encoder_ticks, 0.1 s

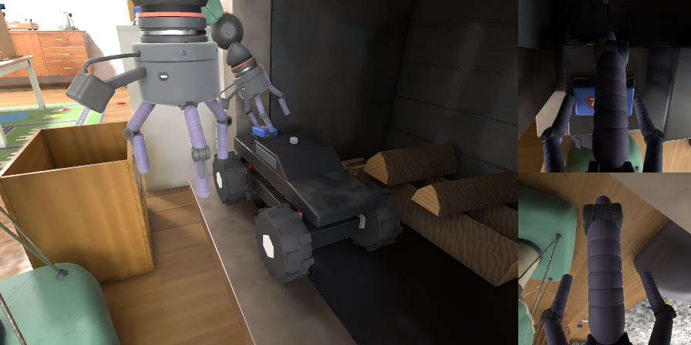R joints 24 24 24 113 -65 20 -10, 385 -318 269, 1 -1 -100, 74 -67 1, 102. L joints -8 85 -5 61 -24 19 45, 744 -36 203, 38 -24 -89, 26 -90 35, 88. Torso joints 35. Camera 258 -621 426, 54 72 -44, 80 -60 0
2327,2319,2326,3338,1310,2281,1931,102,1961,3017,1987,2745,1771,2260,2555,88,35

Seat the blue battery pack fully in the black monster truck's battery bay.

2327,2319,2326,3338,1310,2281,1931,102,1963,3016,1988,2742,1748,2267,2570,71,35
